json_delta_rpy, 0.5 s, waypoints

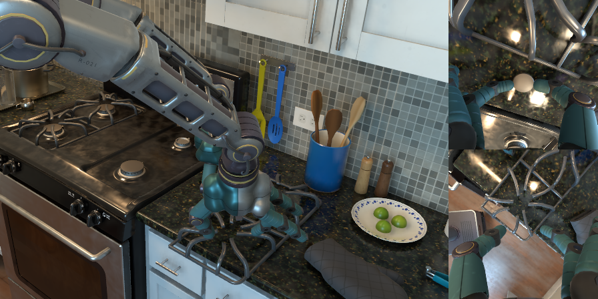R 846 74 129, 8 36 -93, 100 -8 5, 89, tips 0 -60 232, 37 164 207, 0 58 235, -37 164 207. L 857 425 9, 7 2 -100, -41 -91 -4, 46, tips 0 39 212, 37 -157 213, 0 -35 212, -37 -157 213. Camera 638 -855 877, 16 86 -48, 99 -15 6

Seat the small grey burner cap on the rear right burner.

{"right": {"position": {"x": 0.3, "y": 0.7, "z": -0.3}, "thumb": {"thumb_x": 0.0, "thumb_y": -0.1, "thumb_z": 0.0}, "index": {"index_x": 0.0, "index_y": -0.9, "index_z": 0.6}, "middle": {"middle_x": 0.0, "middle_y": 1.3, "middle_z": 0.1}, "ring": {"ring_x": 0.0, "ring_y": -0.4, "ring_z": 0.0}}, "left": {"position": {"x": -0.6, "y": 0.4, "z": -4.2}, "rotation": {"roll": 0.2, "pitch": -0.1, "yaw": 0.0}, "grip": 0.15, "thumb": {"thumb_x": 0.0, "thumb_y": -6.1, "thumb_z": -5.8}, "index": {"index_x": 0.0, "index_y": 8.8, "index_z": 6.4}, "middle": {"middle_x": 0.0, "middle_y": 8.0, "middle_z": -3.4}, "ring": {"ring_x": 0.0, "ring_y": 8.8, "ring_z": 6.4}}}
